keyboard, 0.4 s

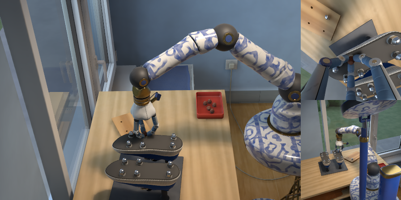R -83 1104 1259, 0 100 -1, 37 -1 -93, 14, tips 0 -14 146, 12 8 146, -13 8 146. Base. Camera 1278, -3 60 80, 100 6 0

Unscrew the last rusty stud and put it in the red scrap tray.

> r1 q26 z6 thumb 0 -7 1 index 7 3 2 middle -6 4 3
